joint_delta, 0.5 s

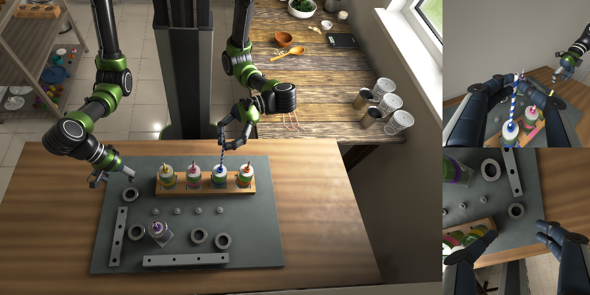R joints 6 15 103 42 -109 112, 549 -197 1034, 0 0 -100, -17 -98 0, 64, tips 0 -41 146, 12 39 147, -12 40 146. L joints 20 -8 125 85 -101 34, 505 142 1179, 78 -59 -21, -60 -80 0, 3, tips 0 10 145, 12 -10 147, -12 -11 146. Torso joints 739. Base. Camera 890 77 1808, -50 7 -86, 4 100 6

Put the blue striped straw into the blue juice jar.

R500500500500500500501t500500500i500500500m500500501 L496493482493505482497t500495499i500505498m500504499 B500500500
